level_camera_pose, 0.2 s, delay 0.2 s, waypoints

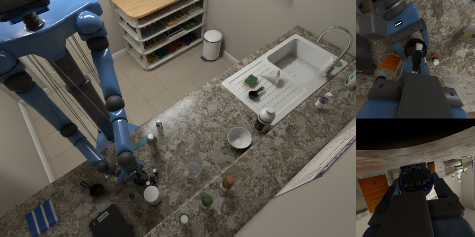R -272 1170 301, 91 34 -21, 23 0 97, 84. L -271 1079 302, 0 100 -1, 73 0 68, 20. Base. Camera 1215, -4 86 52, 100 4 0
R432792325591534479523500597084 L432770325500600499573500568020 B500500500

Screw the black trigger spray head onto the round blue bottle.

R432792325591534478523501597078 L432770325500600500573500568050
